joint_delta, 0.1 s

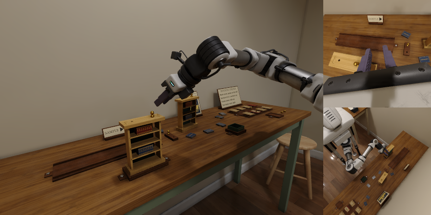R joints 35 105 -71 131 -115 85 81, 674 249 1027, 72 26 -64, 34 -94 0, 28. Torso joints 548. Base. Camera 222 537 1142, 82 -52 -25, -54 -84 -4

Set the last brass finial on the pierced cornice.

R531481445514443511543500 B500500500
